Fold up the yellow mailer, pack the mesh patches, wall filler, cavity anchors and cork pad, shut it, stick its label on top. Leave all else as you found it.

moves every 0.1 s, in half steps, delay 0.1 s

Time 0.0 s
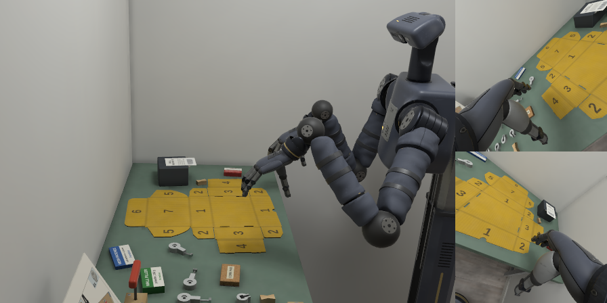C520 R564669691500600500401500512096t515488623i521606624m504606625r487607622l472604602e630684711 L537653591500600500599500488096t515512623i521394624m504394625r487393622l472396602e607658549

hold
B499500503
B496500513
B492500526
L504498498 B488500539
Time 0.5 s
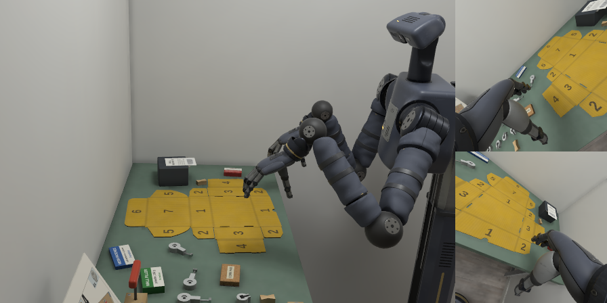C520 R563670688500600500401500510096t515488623i521606624m504606625r487607622l472604602e630684711 L539653588500600500599500490096t515512623i521394624m504394625r487393622l472396602e609658548

L505498496 B485499550
R502498497 L505498496 B481499560
B479499567
L503500499 B477499572
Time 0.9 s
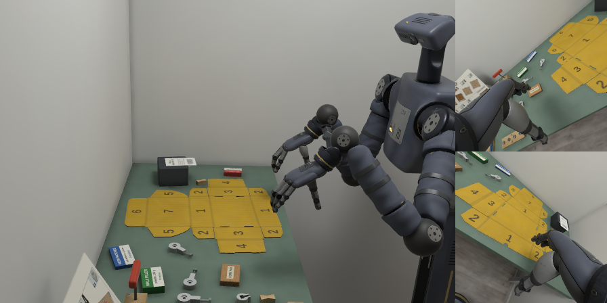C520 R567669671500600500400500495096t515488623i521606624m504606625r487607622l472604602e629684704 L558653568500600500600500505096t515512623i521394624m504394625r487393622l472396602e631658540

B476498576
B476498578
B476498576
R500500500 B477498572
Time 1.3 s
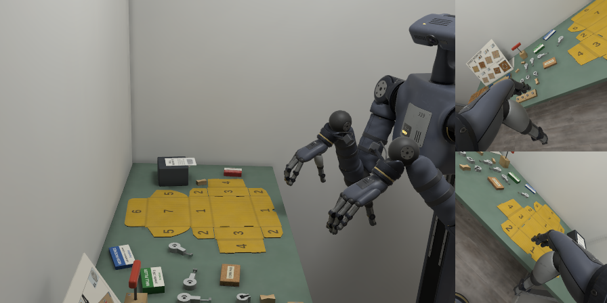C520 R576669647500600500404500472096t515488623i521606624m504606625r487607622l472604602e629684694 L592653545500600500596500528096t515512623i521394624m504394625r487393622l472396602e668658535

B479498567
B481499560
B484499551
B487499541
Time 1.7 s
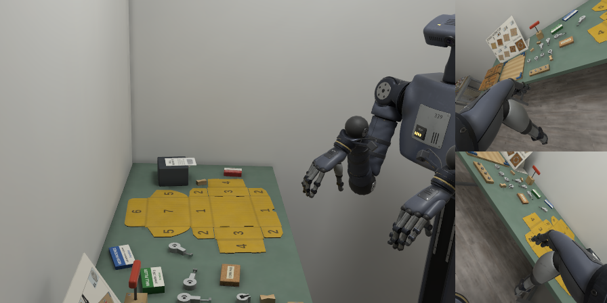C520 R589669629500600500411500454096t515488623i521606624m504606625r487607622l472604602e631684685 L623653532500600500589500546096t515512623i521394624m504394625r487393622l472396602e702658537

L496500502 B491499529
R498502503 B495499515
L493500503 B501500505
B510500500
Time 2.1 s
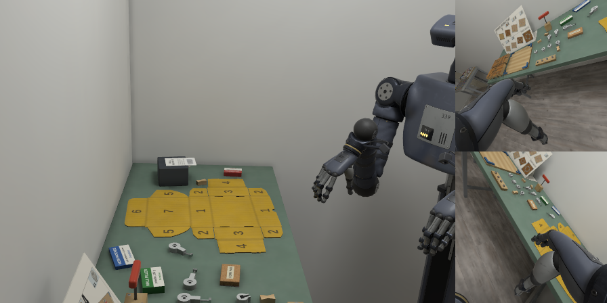C520 R594669624500600500415500448096t515488623i521606624m504606625r487607622l472604602e633684681 L636653529500600500585500552096t515512623i521394624m504394625r487393622l472396602e717658540

R496500500 B523499500
B535500501
B545500503
B554500503
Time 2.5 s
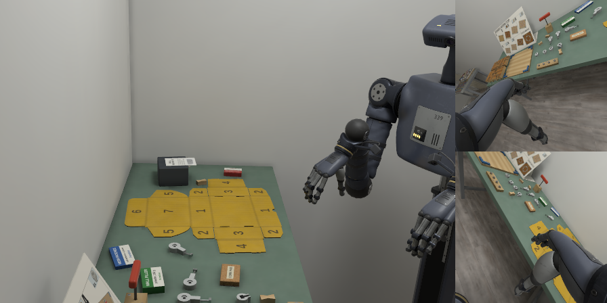C520 R585669619500600500415500448096t515488623i521606624m504606625r487607622l472604602e626684677 L626653524500600500585500552096t515512623i521394624m504394625r487393622l472396602e708658536

B560500501
L498500499 B564500501
B565500500
B564500500
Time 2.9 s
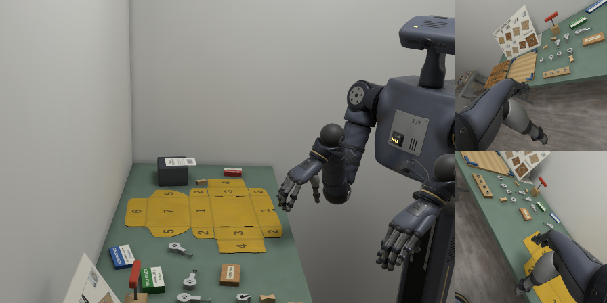C520 R562669605500600500415500448096t515488623i521606624m504606625r487607622l472604602e604684664 L603653510500600500585500552096t515512623i521394624m504394625r487393622l472396602e687658523

B560500500
B553500499
B544500499
B534500500
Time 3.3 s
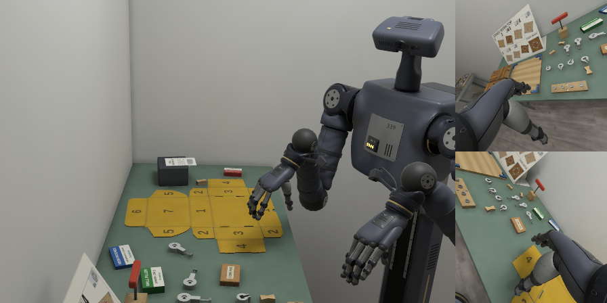C520 R541670592500600500415500448096t515488623i521606624m504606625r487607622l472604602e582684650 L582654497500600500585500552096t515512623i521394624m504394625r487393622l472396602e665658509

B522500500
B509500499
B499500493
B493500480
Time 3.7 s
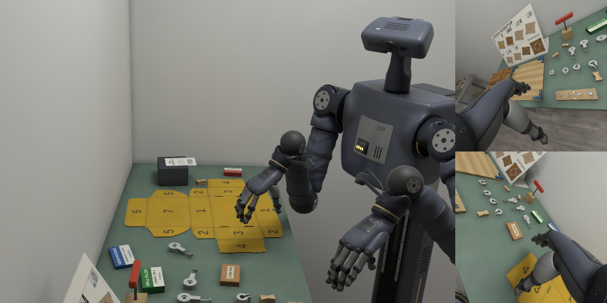C520 R534670587500600500415501448096t515488623i521606624m504606625r487607622l472604602e574684645 L575654492500600500585500552096t515512623i521394624m504394625r487393622l472396602e657658504

R502498504 L502498504 B488500464
L495500504 B483501449
R497502505 B479501439
B477501431
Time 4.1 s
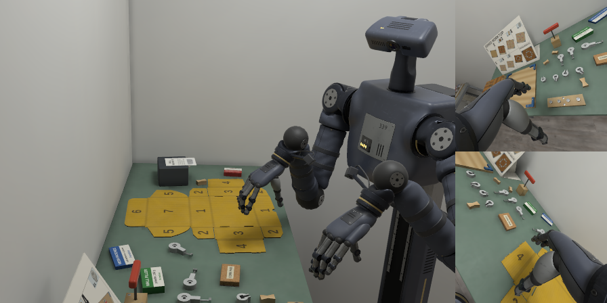C520 R536669602500600500409500458096t515488623i521606624m504606625r487607622l472604602e580684653 L566654503500600500591500542096t515512623i521394624m504394625r487393622l472396602e650658505

B475502427
B474502424
B474502426
B476502430
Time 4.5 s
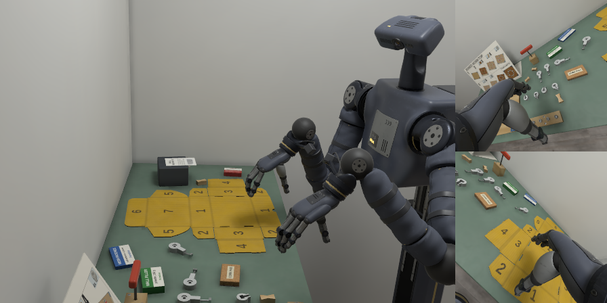C520 R543669630500600500402500478096t515488623i521606624m504606625r487607622l472604602e596684670 L551653526500600500598500522096t515512623i521394624m504394625r487393622l472396602e634658510

L500500500 B478501437
B481501448
B486501460
R499500497 L499500497 B491501473
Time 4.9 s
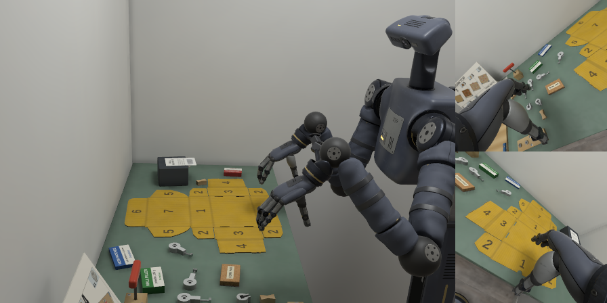C520 R553669650500600500400500495096t515488623i521606624m504606625r487607622l472604602e614684681 L543653548500600500600500505096t515512623i521394624m504394625r487393622l472396602e621658517

B496500489
R498500496 L499502495
hold
L501500498
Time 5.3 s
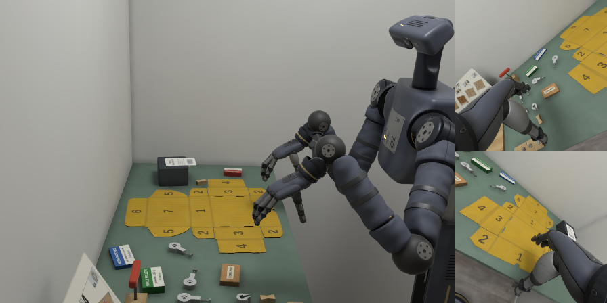C520 R555669654500600500400500499096t515488623i521606624m504606625r487607622l472604602e619684683 L542653551500600500600500501096t515512623i521394624m504394625r487393622l472396602e617658519

hold
hold
hold
hold
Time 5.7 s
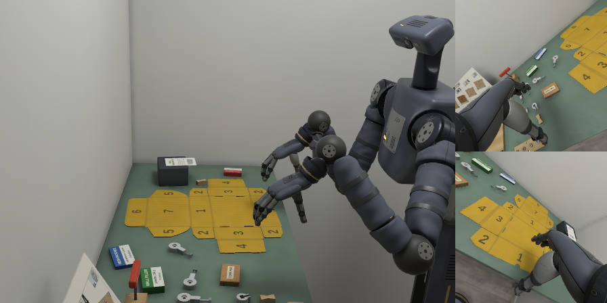C520 R555669654500600500400500499096t515488623i521606624m504606625r487607622l472604602e618684683 L542653551500600500600500501096t515512623i521394624m504394625r487393622l472396602e618658519

hold
Li499500500m500505500r500501500
Li497500500m500529496r500518501l500505503
Li495500500m501553477r501547490l503533506
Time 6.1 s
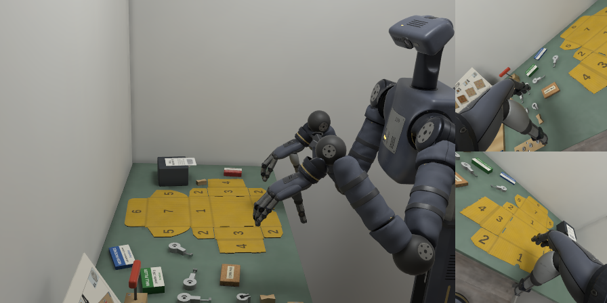C520 R555669653500600500400500499096t515488623i521606624m504606625r487607622l472604602e618684683 L542653551500600500600500501096t515512623i521394624m504397625r487394622l472396602e618658519

Li495500500m502553460r502563461l507560489
Lm502532455r502545450l507558460
Lr501518457l502530454
Lm500501489l501505469
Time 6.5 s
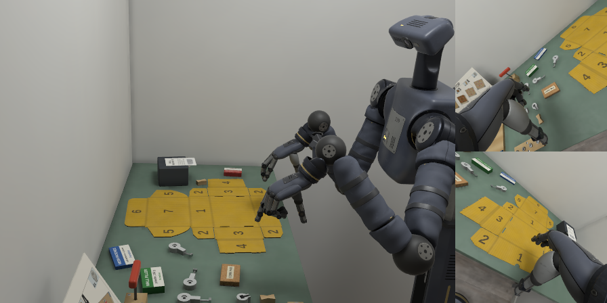C520 R555669653500600500400500499096t515488623i521606624m504606625r487607622l472604602e618684683 L542653551500600500600500501072t515512623i515395624m506456581r489460579l478462580e618658519

Lm500500497r501500493l501499491
Ll501501497
Ri499500500m500496500 Lr500500499l500500498
Ri497500500m500476497r500484501l500495502 Lr500500499l500500498
Ri496500500m501449480r500456492l502471507 Ll500499499
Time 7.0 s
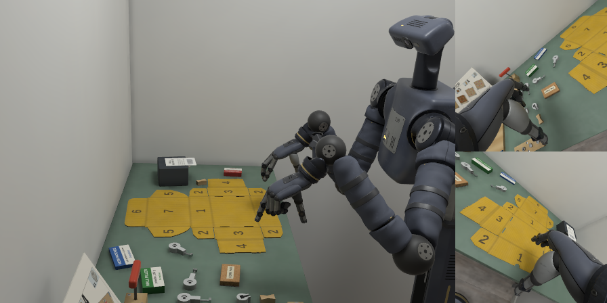C520 R555669653500600500400500499096t515488623i521606624m504606625r487607622l472604602e618684683 L542653551500600500600500501072t515512623i515395624m506456575r490460567l479462561e618658519

Ri495500500m502445456r502438465l506442491
Rm502465456r503452448l507441463
Rm501488473r502478457l505467455
Rm501497492l501493466
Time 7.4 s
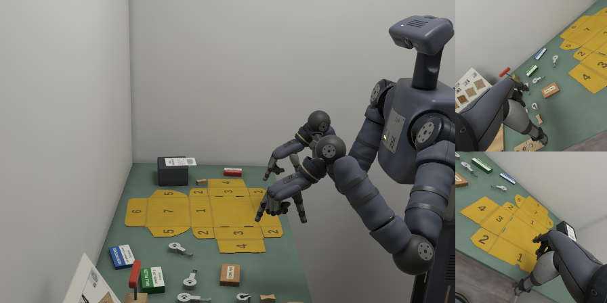C520 R555669653500600500400500499072t515488623i516605624m506546586r489543590l478546594e618684683 L542653551500600500600500501072t515512623i515395624m506456575r490460566l478461560e618658519

Rm500499495r500500495l500500489
Rr500500498l500500496 Lt500499500i500502501
R491502504500490500500r500500498l500500498e492498516 L503502511t500491502i500515502
R475504506500476500500l501500498e479494541 L504506528t500488501i500517499
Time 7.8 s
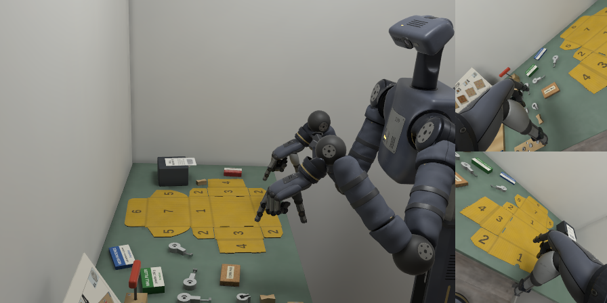C520 R555669653500600500400500499072t515488623i515605624m506544575r490539569l479538562e618684683 L542653551500600500600500501072t515512623i515395624m506456575r490460566l478461560e618658519

R463506510500468500500r500500498l501500499e469490558 L505512550501502503500t500486500i500513497
R460506511500464500500r500501499e468486565 L505516569t500489495i500510487
R462506512499462502500r500501499e469482566 L509520578500502504500t500489489i501509485
R463504510497462501500e471478567 L509520581t500489484i500504492
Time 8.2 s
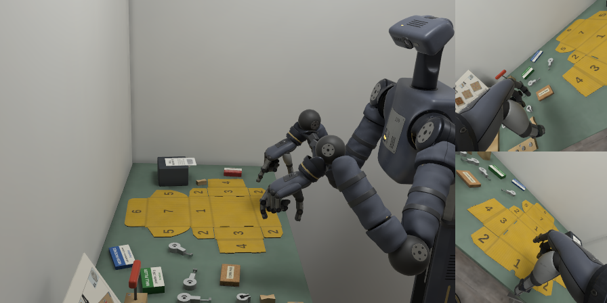C520 R549671655500600501403500477072t515488623i515605624m506544574r490539567l479539560e613682694 L543656560499600500600501501046t515496623i515414621m506456575r490460566l478461560e616660523

R463504510498464499500e473478556 L511520582501502503500t500492489i500501497
R462506509500464500500 L510518583501502503500t500494501i501507496m500500498r500500499l500500499
R462508509499464502500 L510522583501502503500t500501501i500502497m500500499r499500500
R462506509499464502500 L510522583500502504500t500498499i500501501r500500499
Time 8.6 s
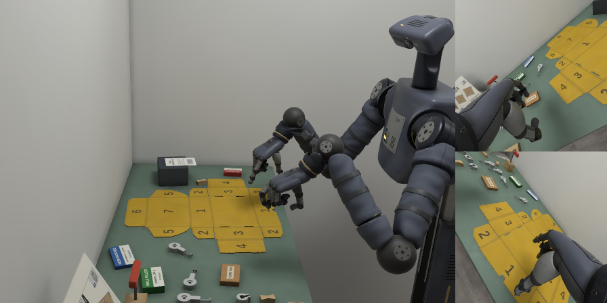C520 R541672657500600501413501452072t515488623i515605624m506544574r490540566l479539560e607677705 L545660578496600500600504499031t516485611i516421610m506456574r490460566l478461560e611665531

R463506510500464500500 L510520583500504504500t500501495i499497500r500500501l501500500
R462506512500464500500 L510520583t500500496
R460506511498464499500 L510520583501502503500i500499498
R462506509497462501500 L510522583501502503500
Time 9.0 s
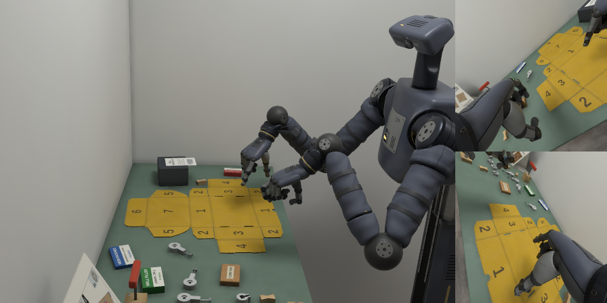C520 R532673659500600501429501430072t515488623i515605624m506544574r490540566l479539560e601673709 L548664596493600500600507497031t516485608i516422609m506456574r490460566l479461559e607669542

R463506508499462502500 L508522582501502503500
R463506510500464500500 L508520582502502504500
R463506510500464500500 L510520583501502505500
R462506509499464502500 L510520583500502504500
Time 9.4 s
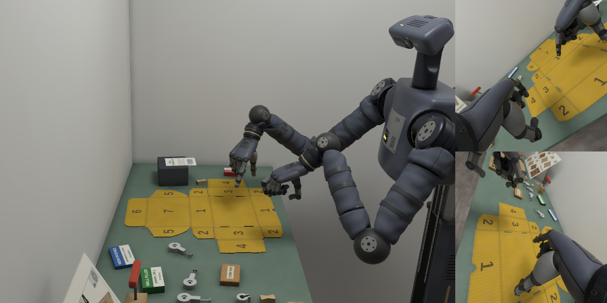C520 R524674662500600500451500413072t515488623i515605624m506544574r490540566l479539560e594667711 L549669614491600501600509496031t516485608i516421608m506456574r490460566l479461559e604673555

R462506509499464502500 L510526579501502503500
R462508509500464500500 L508536571501502503500
R462516509502464501500 L507550554501502503500e511512521
R463524508502462501500 L504560535e518512502
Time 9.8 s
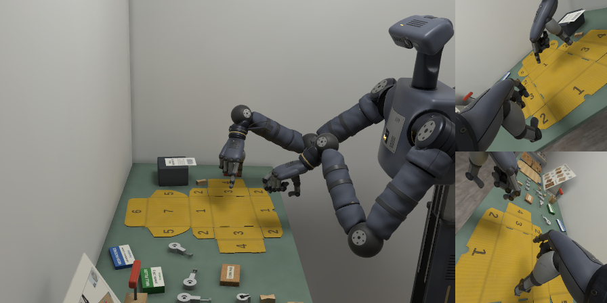C520 R516676664500600499476500403072t515488623i515605624m506544574r490540566l479539560e586659710 L551675631488599500599512495031t516485608i516421608m506456574r490460566l479461559e604675566

R468542506500468500500 L502568515
R478564505499478502500 L501568505
R488572504499488502500 L502560501
R496560502 L500544500
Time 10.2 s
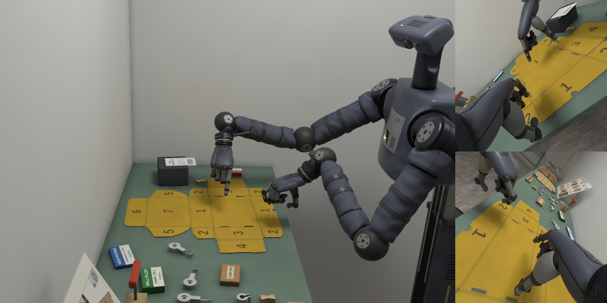C520 R509685665500600500499500400072t515488623i515605624m506544574r490540566l479539560e580653707 L552689636488599501599512494031t516485608i516421608m506456574r490460566l479461559e609678565

R500538500502500501500 L501526498
L501510498
hold
hold
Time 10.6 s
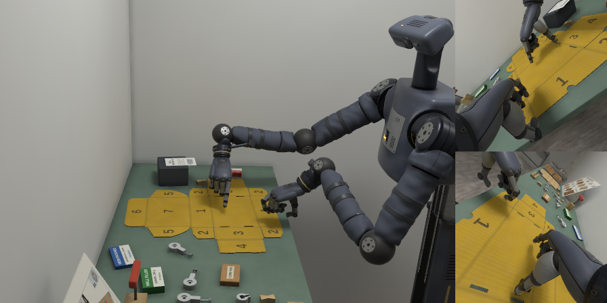C520 R509694666500600500501500400072t515488623i515605624m506544574r490540566l479539560e580654705 L552695636488599501599512494031t516485608i516421608m506456574r490460566l479461559e612680564

hold
hold
R500500500
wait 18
R502514504 L500504500
R504526505 L500510500
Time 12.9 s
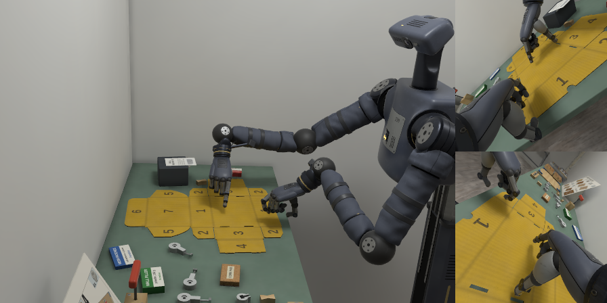C520 R509694666500600500501500400072t515488623i515605624m506544574r490540566l479539560e581654706 L552695636488599501599512494031t516485608i516421608m506456574r490460566l479461559e612680564

R502528504 L500512500
R500522500 L500512500
R501520498 L500512500
R501518498 L500510500
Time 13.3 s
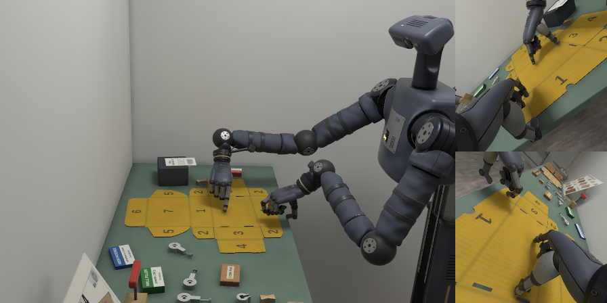C520 R509699666500600500500500400072t515488623i515605624m506544574r490540566l479539560e581656705 L552697636488599501599512494031t516485608i516421608m506456574r490460566l479461559e612680563

R502514501
hold
hold
Rt501502501i501500500
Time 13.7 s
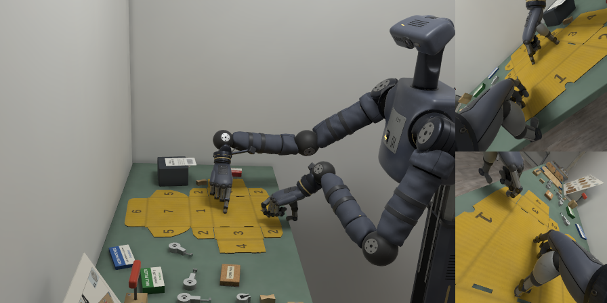C520 R509700666499600500501500400073t515487623i515606624m506544574r490540566l479539560e582656705 L552699636488599501599512494031t516485608i516421608m506456574r490460566l479461559e613680563

hold
hold
L497500501
Rt500503501
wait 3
Ri501498500
Ri501497501
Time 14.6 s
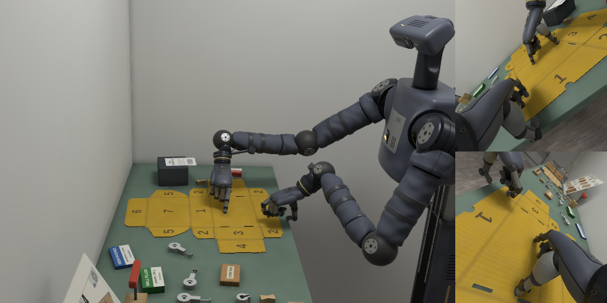C520 R509700666499600500500500400073t515487623i515606623m506544574r490540566l479539560e582656705 L552699636488599501599512494031t516485608i516421608m506456574r490460566l479461559e613680563

Ri501496501
Rt500504501i501494502
R504514498i501493502
R508514486499502497500i501491503
R514514473499506497500t501505502i502490503
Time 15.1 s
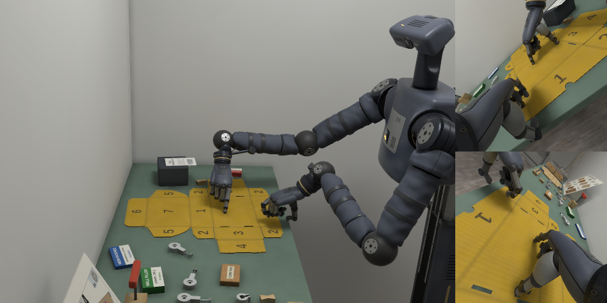C520 R509700666499600500500500400073t514486622i515604624m506544574r490540566l479539560e582656705 L552699636488599501599512494031t516485608i516421608m506456574r490460566l479461559e613680563

R517516464501506498500i502491503
R518518462504506498500
R520520463504504498500i503498501
R517522468504504498500i503501500 L497502498
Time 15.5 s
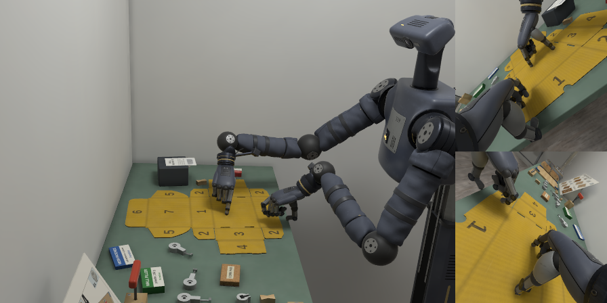C520 R512699659499600498495498400063t515489623i514592627m506544574r490540566l479539560e584659704 L552698636488599501599512494031t516485608i516421608m506456574r490460566l479461559e613680563

R511522481i503504499
R507520493507500497500i503505499
Rt502502501i503505499
Rt502501500i503505499
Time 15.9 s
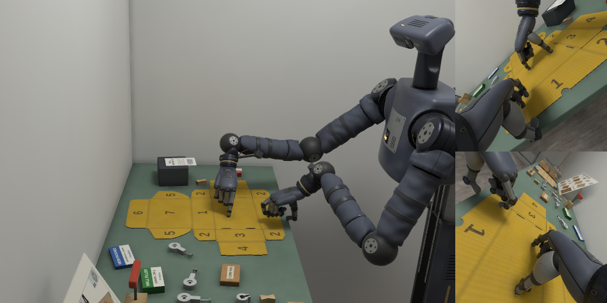C520 R513699656499600498493498400064t515489623i515593626m506544574r490540566l479539560e586661703 L552699636488599501599512494031t516485608i516421608m506456574r490460566l479461559e613680563

Ri503505499
R505518499499496497500
R505514499489494498500t503500500i502504500
R505508503482492498500t503501501
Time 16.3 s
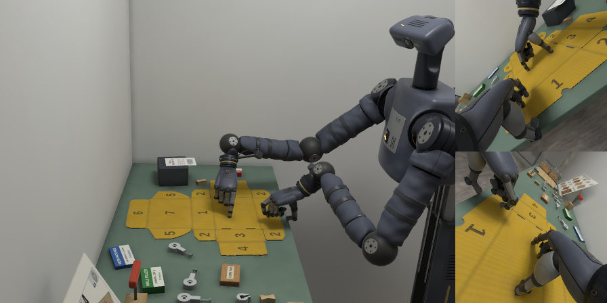C520 R513700656499600496495496400069t515487622i518598625m506544574r490540566l479539560e586661703 L552699636488599501599512494031t516485608i516421608m506456574r490460566l479461559e613680563

R504504509478492498500t502504502i498505499
R505506503479494499500t502505502i498506498
R506510490t501505501i498506498
R508514479t501506502
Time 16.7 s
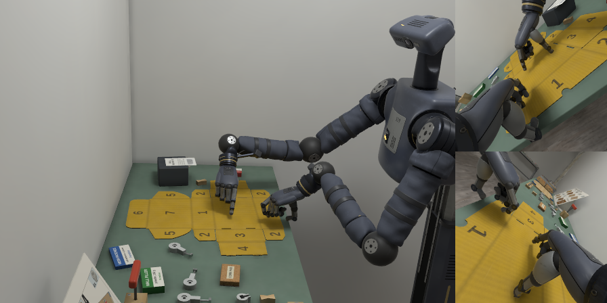C520 R514698655499599484500484401074t515484622i516603624m506544574r490540566l479539560e586662703 L552699636488599501599512494031t516485608i516421608m506456574r490460566l479461559e613680563

R508514472
R509512470t503512504
R509510473t503515505
R508504479t503517505
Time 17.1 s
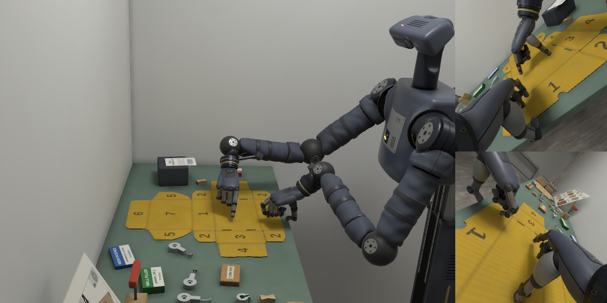C520 R515698651499599485500485401079t514480620i516606624m506544574r490540566l479539560e587663702 L552699636488599501599512494031t516485608i516421608m506456574r490460566l479461559e613680563

R504490486497500498500t504517505
R497484501504500498500t503516505
R490486517514500499500t502507502
R487492529519500500500t499495499
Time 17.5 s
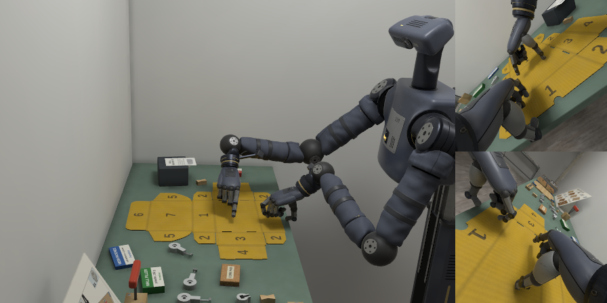C520 R515696650500599488500488401063t517497626i516606624m506544574r490540566l479539560e586663701 L552699636488599501599512494031t516485608i516421608m506456574r490460566l479461559e613680563

R487500529519500500500t498491497
R489504522513500501500
Rt499495498
hold
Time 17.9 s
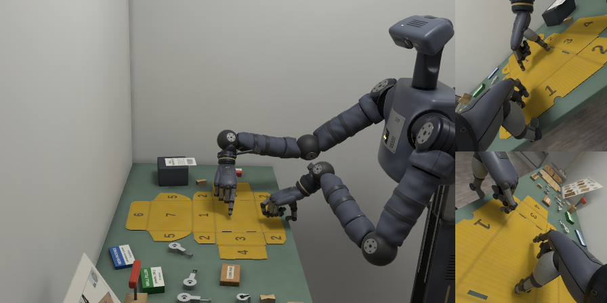C520 R513696655500600499500499400070t516490623i516606624m506544574r490540566l479539560e583659702 L552699636488599501599512494031t516485608i516421608m506456574r490460566l479461559e613680563

hold
R498508508500504500500 L501502503
R497520517 L501502505
R498526515500504500500 L499504509500498500500
R499526506 L499504509
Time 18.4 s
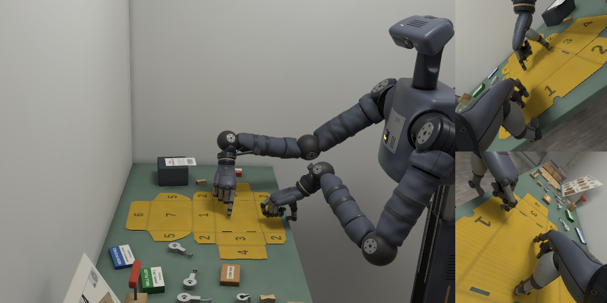C520 R512698657500600500498500400072t516488623i516606624m506544574r490540566l479539560e584659703 L552699636488599501599512494031t516485608i516421608m506456574r490460566l479461559e613680564

R499524502 L499504509500498500500
R502530501 L500504507500498500500
R501540503t499501501 L498506508
R501548503 L494506506498498499500
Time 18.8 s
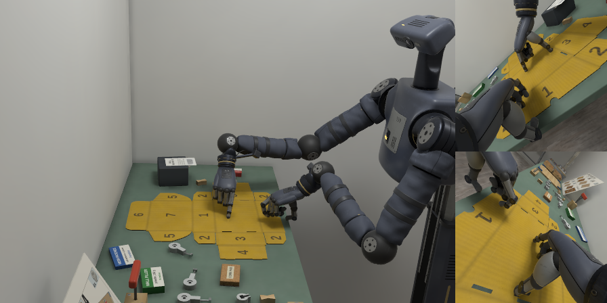C520 R512700658499600500497500400073t516486622i516606624m506544574r490540566l479539560e584659703 L552699638487599501599513496031t516485608i516421608m506456574r490460566l479461559e613680566

R500550504t498503501i499500500
Rt498504501 L492504502
L492504502501500498500
Rt498505501
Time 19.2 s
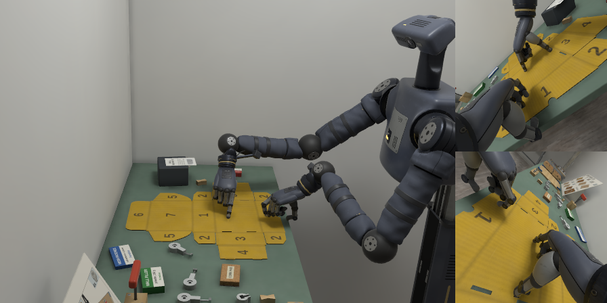C520 R512700657498600499497499400074t516485622i516605624m506544574r490540566l479539560e584659702 L553700639487599500599513497031t516485608i516421608m506456574r490460566l479461559e613680567

Rt498506501
L488506500
R500552504t498507501 L482514498
R500552504500500496500t497507501 L477522500501498498500
L478522501
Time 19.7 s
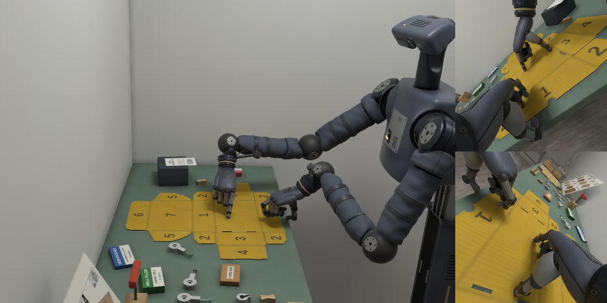C520 R512700658498600500497500400074t516486622i516606624m506544574r490540566l479539560e584659702 L552701639488599500599512497031t516485608i516421608m506456574r490460566l479461559e613681567

R501554503 L481518500e493498496
Ri498498500 L481510500
Rt496507501 L479508499
L477508500
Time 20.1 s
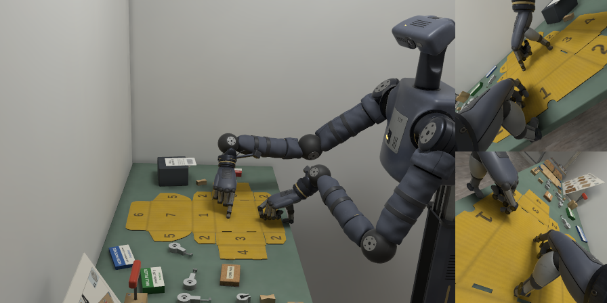C520 R512700658498600500497500400074t516486622i515607623m506544574r490540566l479539560e583659702 L550703639488599501599512497032t516485607i516421608m506456574r490460566l479461559e612680566

Ri499497501 L475506499
Rt497507502i500495502 L473502498
Ri500493502 L473498498
Ri501492502 L473494498t500496499
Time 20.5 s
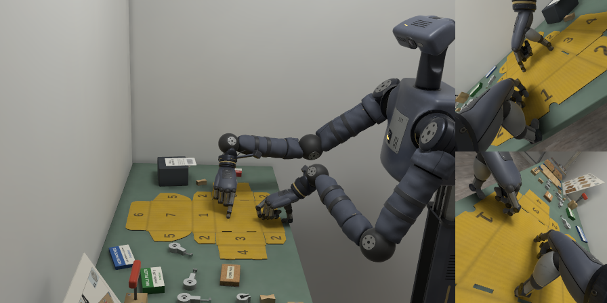C520 R512700658498600500497500400074t514486622i514607623m506544574r490540566l479539560e583659702 L548702639488599501599512497035t516488609i516421608m506456574r490460566l479461559e611680567

Rt498508502i502492503 L475488499t500495498
Ri503491503 L476486502t500494497
Ri503489503 L476482502t500493497
Ri504488503 L473480502t500492496
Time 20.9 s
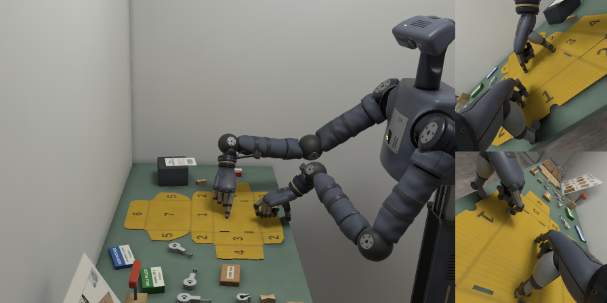C520 R512700657498600500496500400074t514485622i512606623m506544574r490540566l479539560e584659702 L546700638488599501599512497035t515489609i516421608m506456574r490460566l479461559e609679567

Ri505487504 L471480501500498500500
Ri506486504 L468478499500494500500t501492496
Ri507486505 L463474499500488500500t501492495
Rt500507501 L462476498500484500500t501495497
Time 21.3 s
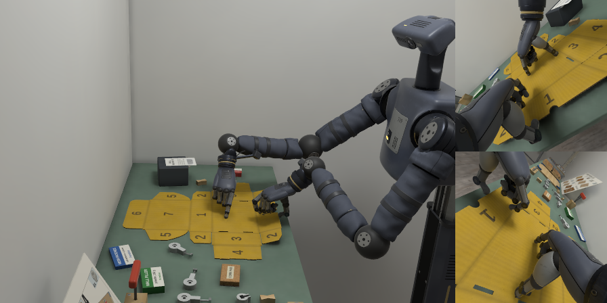C520 R511700657497600500496500400074t513485622i511606623m506544574r490540566l479539560e584659702 L544695638488599501599512499032t515485608i516421608m506456574r490460566l479461559e607678569

Ri507486504 L467476496500484500500t500503501
Ri507486504 L467478489500482500500t500505502
Rt497507501 L459484482499482497500
Rt498507501 L448492478499486497500e476482502
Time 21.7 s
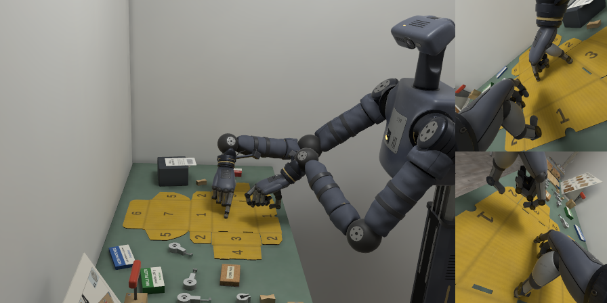C520 R511700657497600500495500400075t515485621i513606623m506544574r490540566l479539560e583659702 L538690636488599499599512511029t516483607i516421608m506456574r490460566l479461559e603676573

Rt498508502i507486504 L440500475500492500500
Ri507486504 L436510475500496500500
Rt498508502 L439520477
Ri508486504 L446526481
